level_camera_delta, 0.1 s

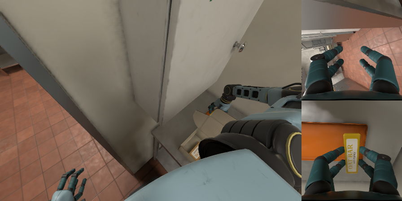R 444 659 432, 0 100 0, -68 0 73, 29, tips 19 -22 130, 19 23 131, -19 23 131, -19 -22 131. L -317 597 58, -5 58 81, 4 82 -58, 40, tips 19 28 131, 19 -28 131, -19 -28 131, -19 28 131. Base. Head -31 50. Camera 754, 0 77 64, 100 0 0

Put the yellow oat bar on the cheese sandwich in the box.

R500500499500500500485t500508498i500487496m500487496r500512497 L500500500500500500501t500500500i500500500m500500500r500500500 B500500500 E501500
